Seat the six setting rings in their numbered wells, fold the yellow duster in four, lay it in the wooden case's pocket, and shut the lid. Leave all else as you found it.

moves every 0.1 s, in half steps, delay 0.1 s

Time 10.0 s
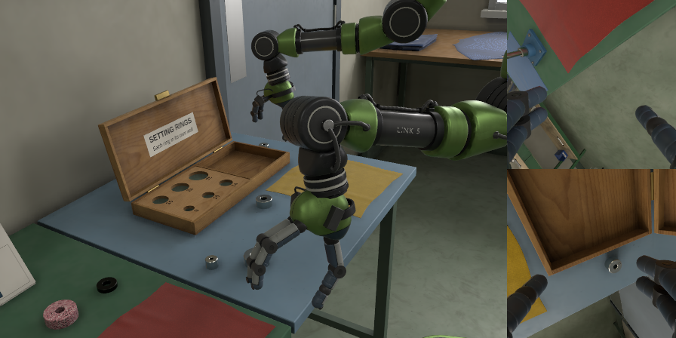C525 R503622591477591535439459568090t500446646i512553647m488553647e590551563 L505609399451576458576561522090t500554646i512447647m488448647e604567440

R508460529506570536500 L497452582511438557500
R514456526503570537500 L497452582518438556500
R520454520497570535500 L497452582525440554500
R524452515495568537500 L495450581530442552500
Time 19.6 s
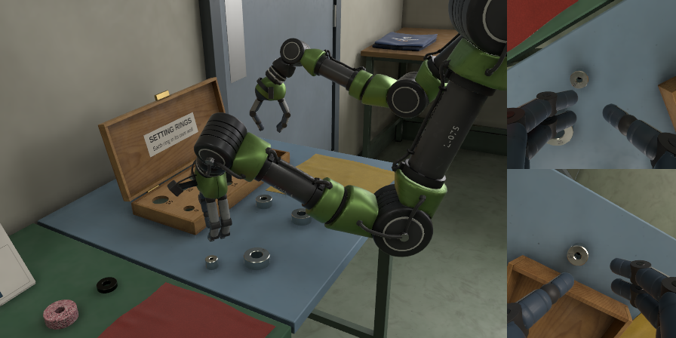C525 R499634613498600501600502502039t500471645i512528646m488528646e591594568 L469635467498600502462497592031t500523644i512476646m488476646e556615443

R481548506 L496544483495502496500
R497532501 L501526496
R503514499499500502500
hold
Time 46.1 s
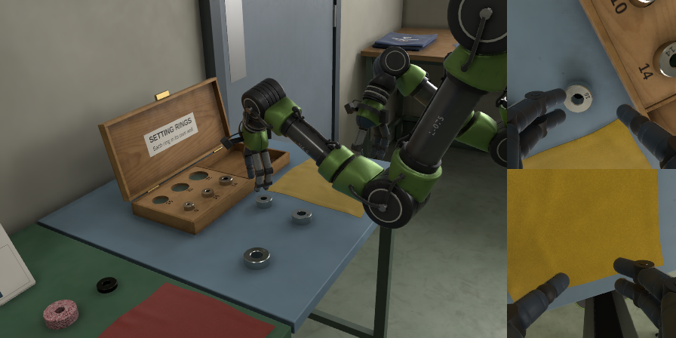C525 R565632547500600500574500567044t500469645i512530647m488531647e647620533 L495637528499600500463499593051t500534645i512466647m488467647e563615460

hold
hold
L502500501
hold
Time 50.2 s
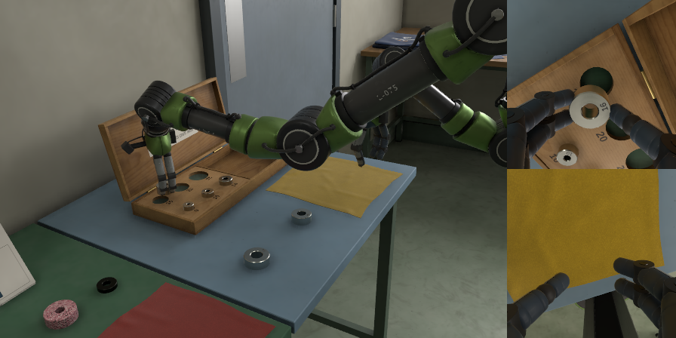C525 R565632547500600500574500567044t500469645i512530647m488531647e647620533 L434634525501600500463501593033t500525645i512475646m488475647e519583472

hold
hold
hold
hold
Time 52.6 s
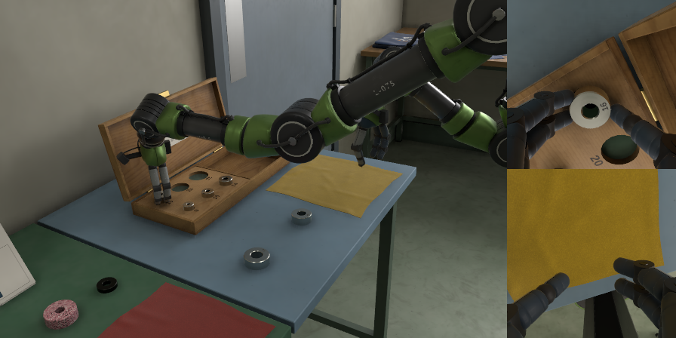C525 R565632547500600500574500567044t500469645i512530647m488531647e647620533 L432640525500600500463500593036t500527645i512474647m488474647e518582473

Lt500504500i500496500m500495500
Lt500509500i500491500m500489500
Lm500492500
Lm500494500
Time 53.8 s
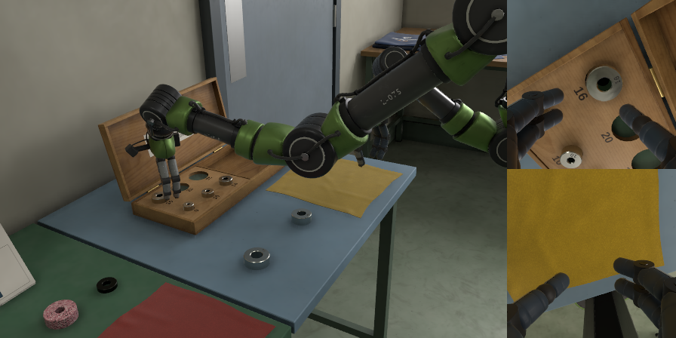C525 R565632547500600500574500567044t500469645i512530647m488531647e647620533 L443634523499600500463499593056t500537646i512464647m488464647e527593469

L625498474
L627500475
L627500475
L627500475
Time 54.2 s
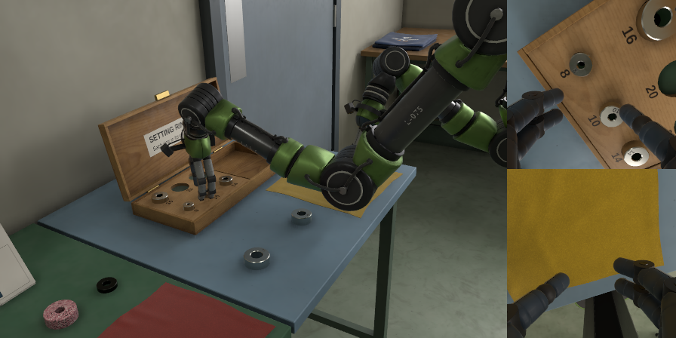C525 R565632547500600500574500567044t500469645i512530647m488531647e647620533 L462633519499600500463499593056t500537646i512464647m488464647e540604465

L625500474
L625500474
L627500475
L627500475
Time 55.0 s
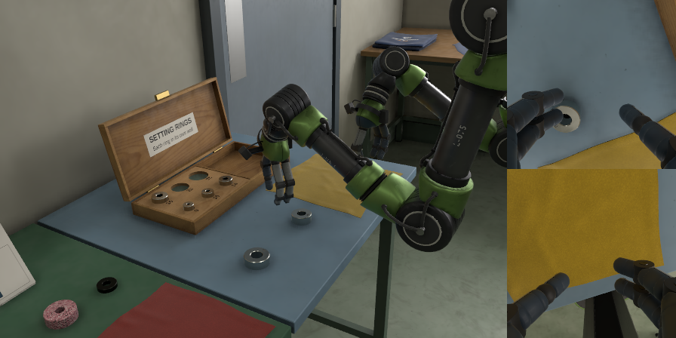C525 R565632547500600500574500567044t500469645i512530647m488531647e647620533 L506634509499600500463499593056t500537646i512464647m488464647e573619450

L571534486
L540538491
L514528497
hold
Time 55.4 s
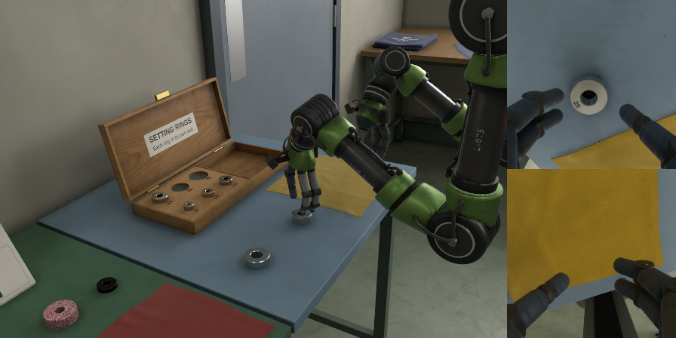C525 R565632547500600500574500567044t500469645i512530647m488531647e647620533 L518639507500600500463500593056t500537646i512464647m488464647e585620442

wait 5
L501500498
hold
hold
hold
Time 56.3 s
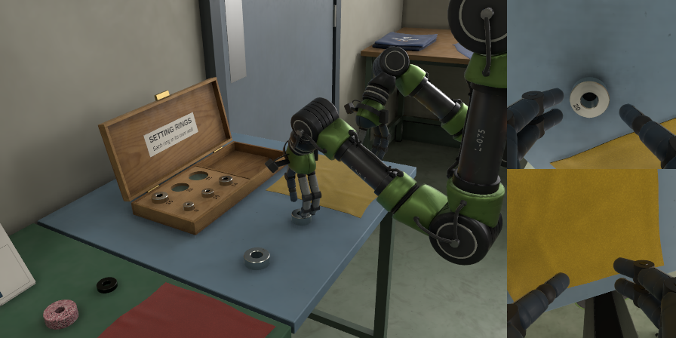C525 R565632547500600500574500567044t500469645i512530647m488531647e647620533 L518641507500600500463500593056t500537646i512464647m488464647e586620442

L503510499
L503524499
L503532499
L503532497
L503520499
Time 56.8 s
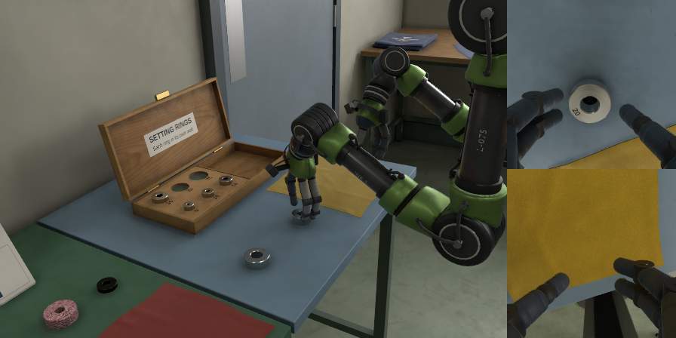C525 R565632547500600500574500567044t500469645i512530647m488531647e647620533 L518645507500600500463500593056t500537646i512464647m488464647e588620440

L503510499
hold
hold
hold
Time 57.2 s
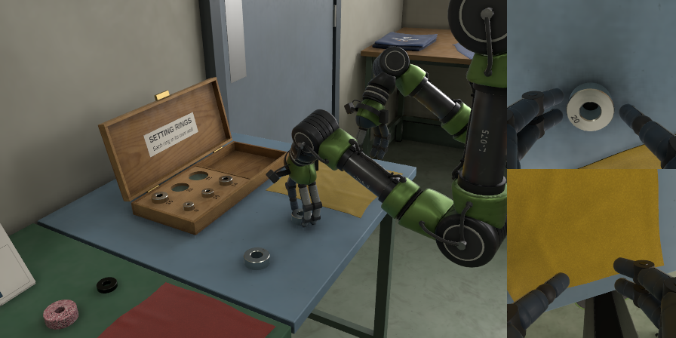C525 R565632547500600500574500567044t500469645i512530647m488531647e647620533 L518647507500600500463500593056t500537646i512464647m488464647e588620440

Lt500495500i500505500m500505500
hold
Lt500495500i500505500m500505500
Lt500494500i500505500m500505500
Lt500494500i500505500m500505500
Lt500494500i500505500m500505500
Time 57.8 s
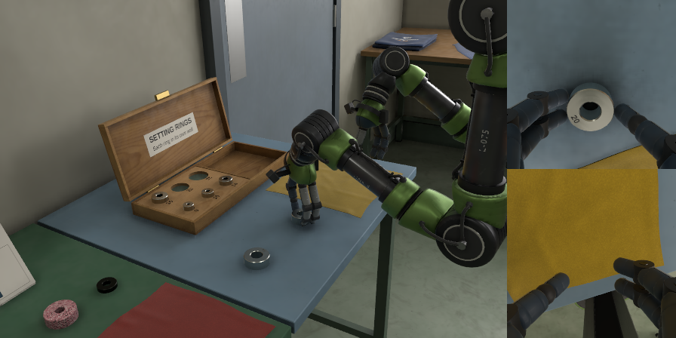C525 R565632547500600500574500567044t500469645i512530647m488531647e647620533 L518647507500600500463500593043t500530646i512470647m488470647e588620440

Lt500500499i500501500m500505500
Lt500497499i500502500m500502500
Lt500491498i500506499m500505499
Lt500486497i500510498m500508498
L501490498t500485495i500511497m500510497
L501472498t500485496i500512497m500511497
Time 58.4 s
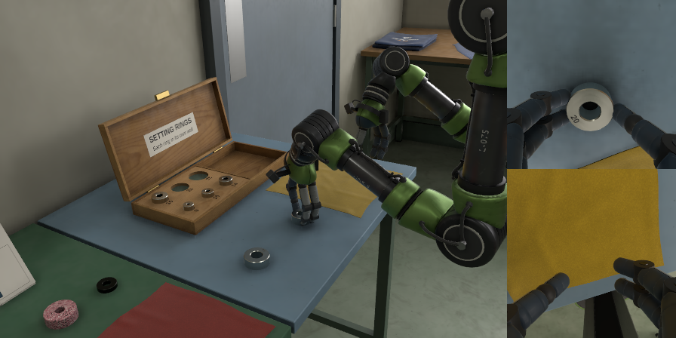C525 R565632547500600500574500567044t500469645i512530647m488531647e647620533 L518647507500600500463500593039t500528645i512471647m488472647e588620440

L498450499t500486496
L495432502
L474428512
L445440526
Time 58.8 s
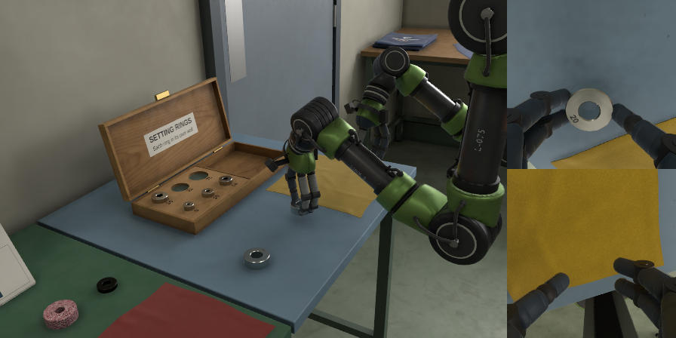C525 R565632547500600500574500567044t500469645i512530647m488531647e647620533 L516637507500600500463500593038t500527645i512471647m488472647e584620443

L412462540
L394480548
L385492551
L385496551
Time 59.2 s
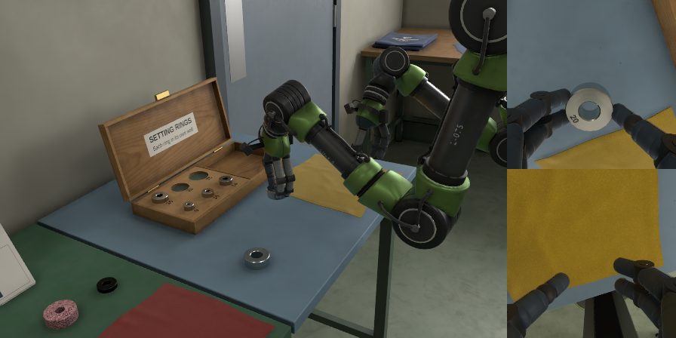C525 R565632547500600500574500567044t500469645i512530647m488531647e647620533 L499632515500600500463500593038t500527645i512471647m488472647e567617455

L383496550
L383496550
L383496550
L383496550
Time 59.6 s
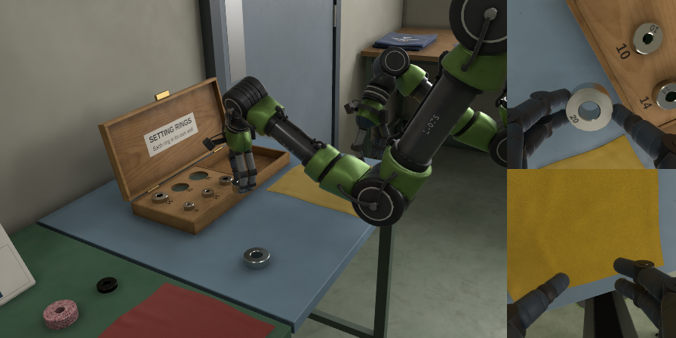C525 R565632547500600500574500567044t500469645i512530647m488531647e647620533 L478632525501600500463501593038t500527645i512471647m488472647e551610465

L383496550
L384496553
L387498551
L390498548
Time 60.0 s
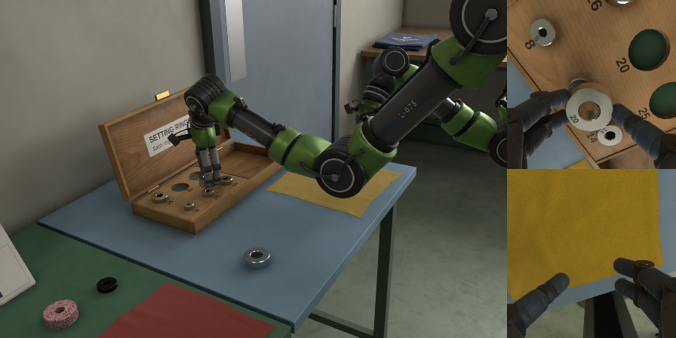C525 R565632547500600500574500567044t500469645i512530647m488531647e647620533 L459632533501600500463501593038t500527645i512471647m488472647e538601471

L406504540
L431512530
L461516518
L485510507
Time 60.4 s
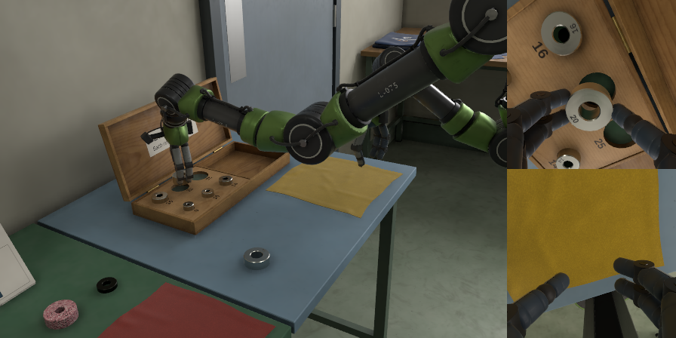C525 R565632547500600500574500567044t500469645i512530647m488531647e647620533 L443634540501600500463501593038t500527645i512471647m488472647e523584479

hold
hold
hold
hold
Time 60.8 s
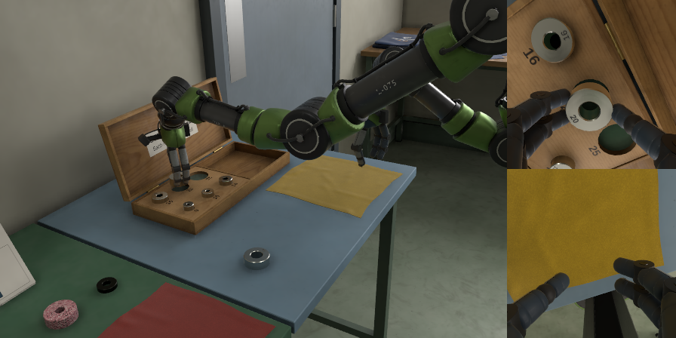C525 R565632547500600500574500567044t500469645i512530647m488531647e648620533 L442635540500600500463500593038t500527645i512471647m488472647e523584479

L504504501
L503510503
L504514501
L502512501
L503512499
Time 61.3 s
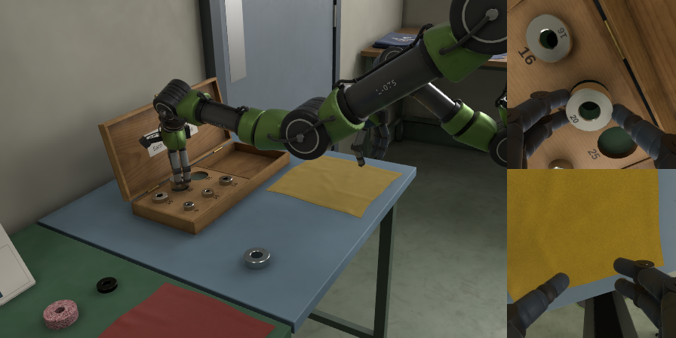C525 R565632547500600500574500567044t500469645i512530647m488531647e647620533 L442637541500600500463500593038t500527645i512471647m488472647e523584480

L503512499
hold
L503504499
hold
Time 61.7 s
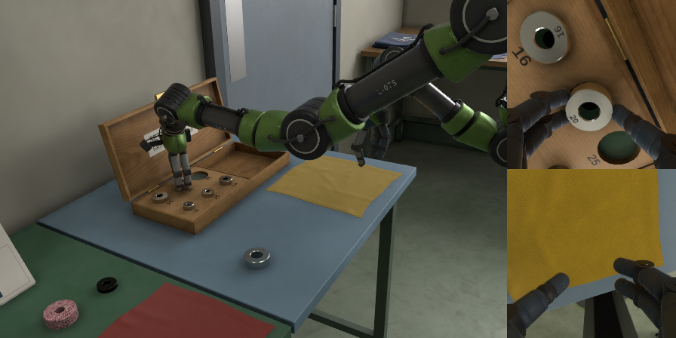C525 R565632547500600500574500567044t500469645i512530647m488531647e647620533 L442639541500600500463500593038t500527645i512471647m488472647e523584480

Lt500488497i500513497m500512497
hold
Lt500491498i500510498m500509498
Lt500497499i500503499m500503499
Lt500501500i500499500m500499500
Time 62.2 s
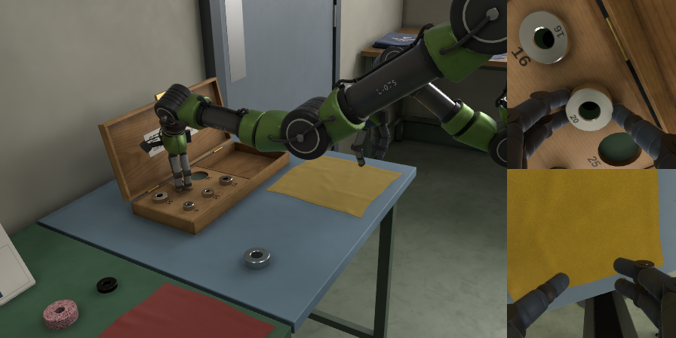C525 R565632547500600500574500567044t500469645i512530647m488531647e647620533 L442639541500600500463500593039t500528645i512471647m488472647e523584480

Lt500502500i500498500m500498500
Lt500503500i500496500m500496500
Lt500504500i500495500m500495500
Lt500511500i500488500m500488500
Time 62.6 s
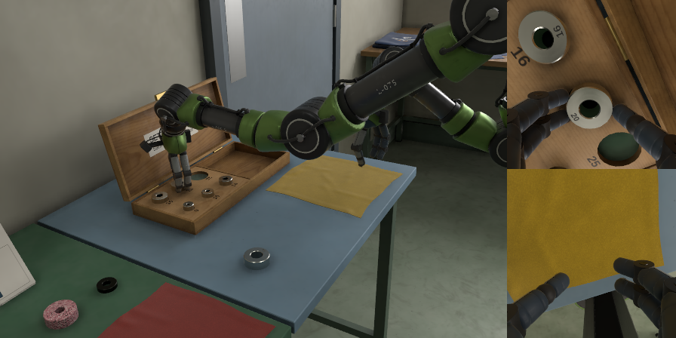C525 R565632547500600500574500567044t500469645i512530647m488531647e647620533 L442639541500600500463500593044t500531645i512468647m488470647e523584480

Li500487500m500487500
Li500488500m500488500
Li500492499m500492499
L503496499
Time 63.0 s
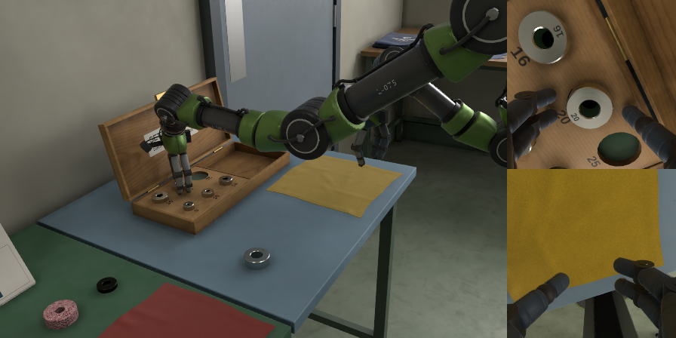C525 R565632547500600500574500567044t500469645i512530647m488531647e647620533 L442640541500600500463500593068t500540645i512455647m488456647e523584480

L503482497i500501500m500499500
L508468490i500506500m500504500
L526464465m500505500
L545470436
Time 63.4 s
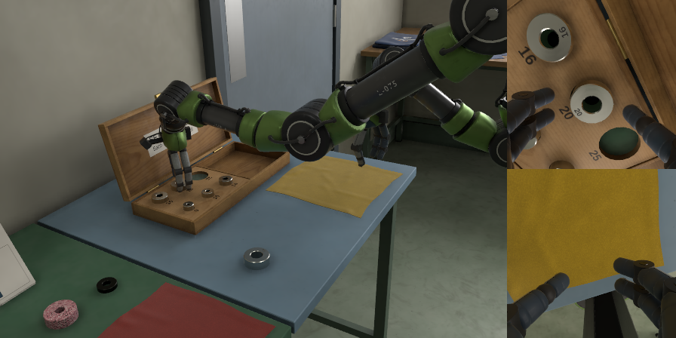C525 R565632547500600500574500567044t500469645i512530647m488531647e647620533 L444635539500600500463500593066t500541645i512458646m488457646e525586478

L562484410
L568492398
L572498393
L574500393
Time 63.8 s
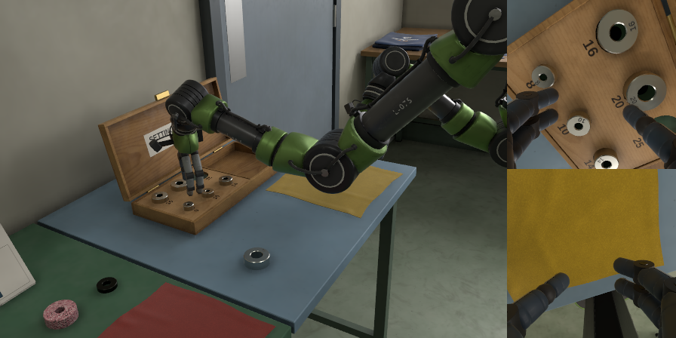C525 R565632547500600500574500567044t500469645i512530647m488531647e647620533 L455633522499600501463499593065t500541645i512459646m488459646e536601467

L574500393
L574500393
L574500393
L574500393
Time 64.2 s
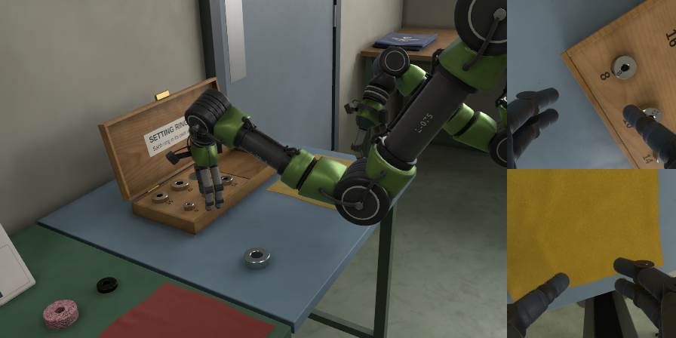C525 R565632547500600500574500567044t500469645i512530647m488531647e647620533 L467633503499600501463499593065t500541645i512459646m488459646e549611457

L574500393
L574500393
L574500393
L572500394
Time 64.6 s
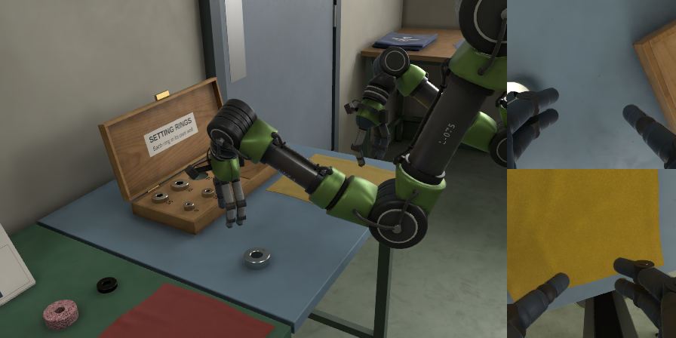C525 R565632547500600500574500567044t500469645i512530647m488531647e647620533 L480634485499600501463499593065t500541645i512459646m488459646e562617448

L567510401
L561522412
L542534439
L525538467
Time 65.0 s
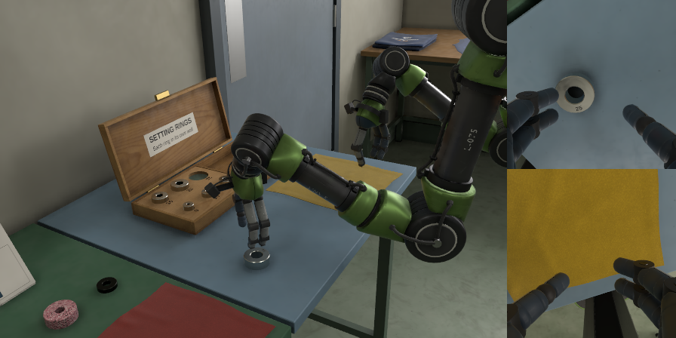C525 R565632547500600500574500567044t500469645i512530647m488531647e647620533 L491637469500600501463499593065t500541645i512459646m488459646e574620443

L509528488
hold
hold
hold
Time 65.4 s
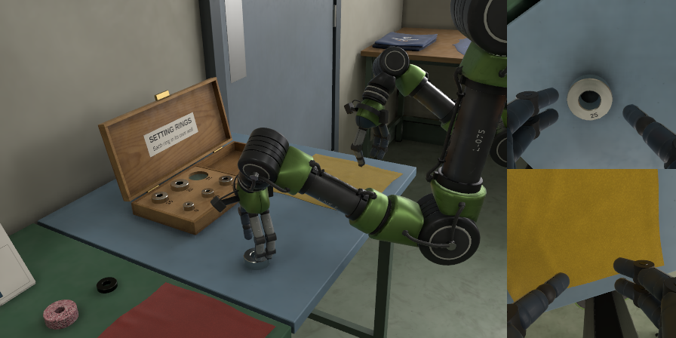C525 R565632547500600500574500567044t500469645i512530647m488531647e647620533 L491641467500600500463500593065t500541645i512459646m488459646e576620442

hold
L504510500
L504522500
L504532500
L504532500
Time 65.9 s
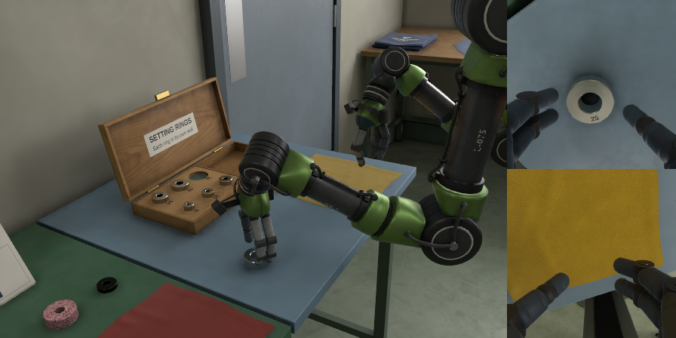C525 R565632547500600500574500567044t500469645i512530647m488531647e647620533 L492643467500600500463500593065t500541645i512459646m488459646e577620442

L503522499
hold
hold
hold
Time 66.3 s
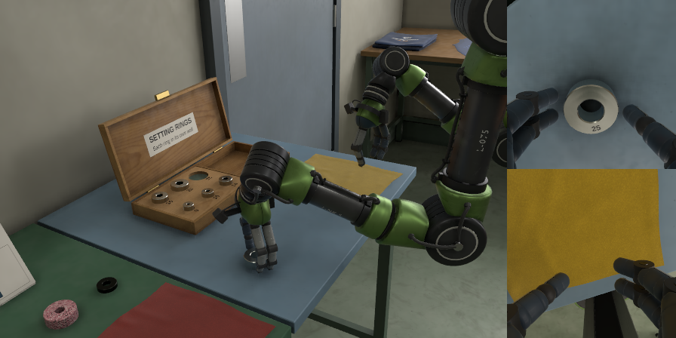C525 R565632547500600500574500567044t500469645i512530647m488531647e647620533 L492647467500600500463500593065t500541645i512459646m488459646e579620442

L502498501t500496500i500504500m500504500
Lt500495500i500505500m500505500
Lt500495500i500505500m500505500
Lt500495500i500505500m500505500
Lt500495500i500505500m500505500
Lt500495500i500505500m500505500
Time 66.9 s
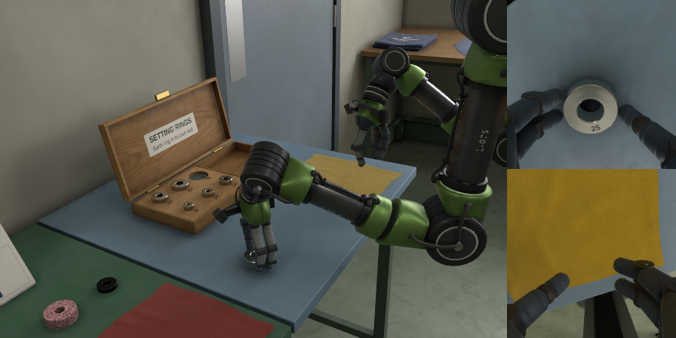C525 R565632547500600500574500567044t500469645i512530647m488531647e647620533 L492647467500600500463500593053t500535645i512465646m488465646e579620442

Lt500495500i500505500m500504500
Lt500499500i500500501m500500501
Lt500495499i500503500m500503500
Lt500490498i500507499m500507499
L503496499t500486497i500511498m500510498
L503480499t500487497m500510498
L502460501t500486497i500511498m500511498
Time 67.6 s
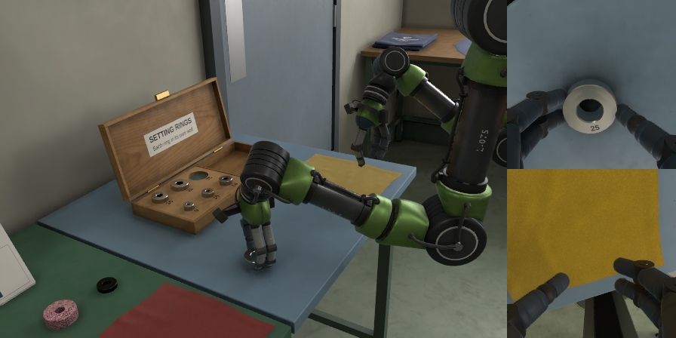C525 R565632547500600500574500567044t500469645i512530647m488531647e647620533 L492647467500600500463500593046t500531645i512468647m488468647e579620442

L498438506i500512498
L494424515
L481434544
L467452577
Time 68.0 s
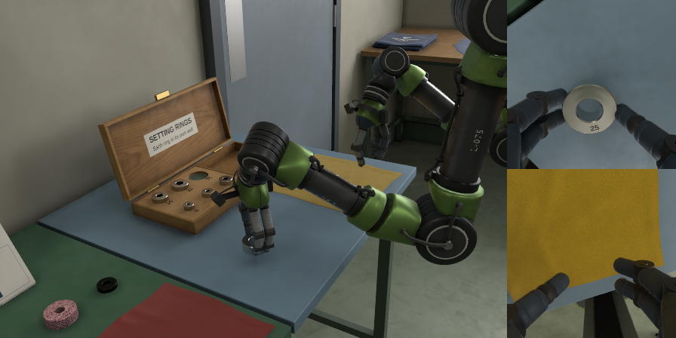C525 R565632547500600500574500567044t500469645i512530647m488531647e647620533 L491636469500600500463500593046t500531645i512468647m488468647e575620442

L456474605
L449486618
L448494621
L448496621
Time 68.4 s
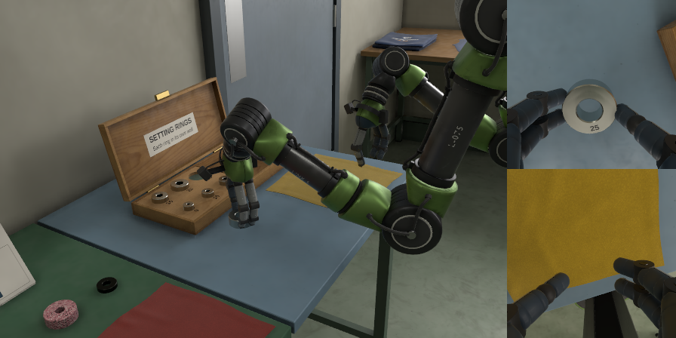C525 R565632547500600500574500567044t500469645i512530647m488531647e647620533 L482632490500600500463501593046t500531645i512468647m488468647e561616450

L449496620
L448496621
L448496621
L448496621
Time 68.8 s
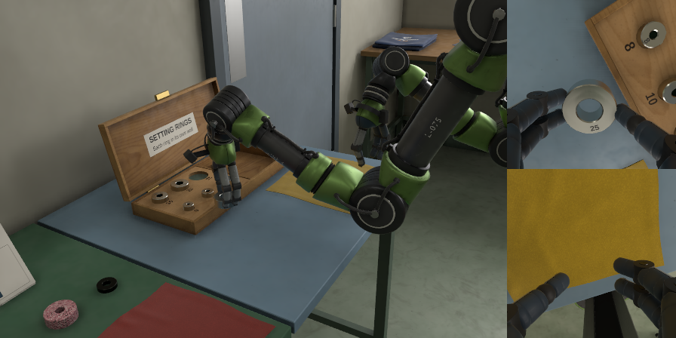C525 R565632547500600500574500567044t500469645i512530647m488531647e647620533 L473632509501600499463501593046t500531645i512468647m488468647e552612457

L449496620
L447496619
L447496619
L447496619
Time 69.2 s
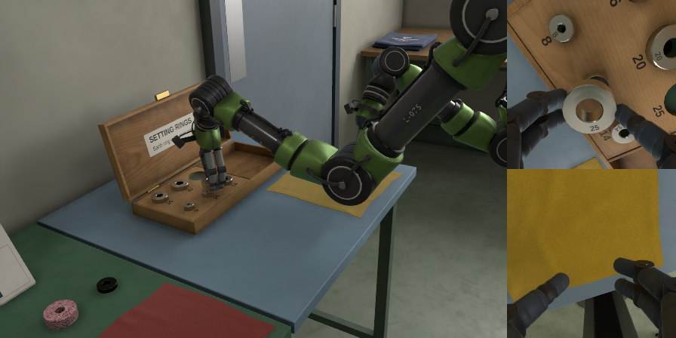C525 R565632547500600500574500567044t500469645i512530647m488531647e647620533 L463632533501600499463501593046t500531645i512468647m488468647e539601472

L450498616
L453500608
L464508585
L474514557
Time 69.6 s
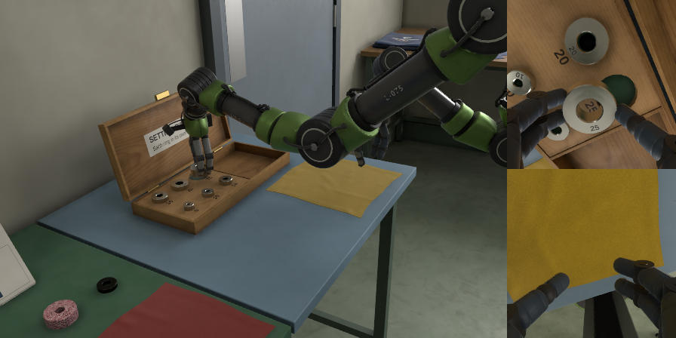C525 R565632547500600500574500567044t500469645i512530647m488531647e647620533 L455633551501600499463501593046t500531645i512468647m488468647e531590482

L488514527
hold
hold
hold
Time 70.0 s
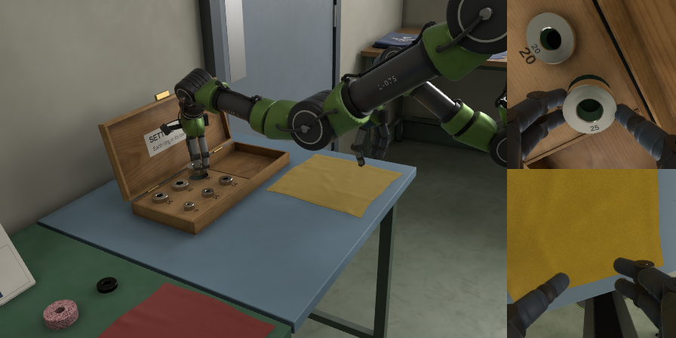C525 R565632547500600500574500567044t500469645i512530647m488531647e648620533 L453635557500600500463500593046t500531645i512468647m488468647e528583487

L501504496
L501510496
L501514496
L501514496
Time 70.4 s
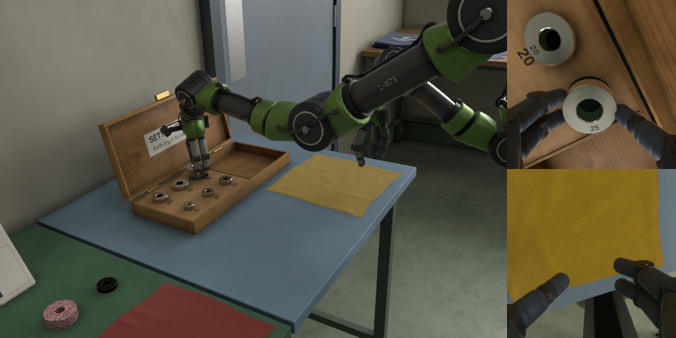C525 R565632547500600500574500567044t500469645i512530647m488531647e647620533 L452637556500600500463500593046t500531645i512468647m488468647e528583487

L501512498
L503510499
L503506499
hold
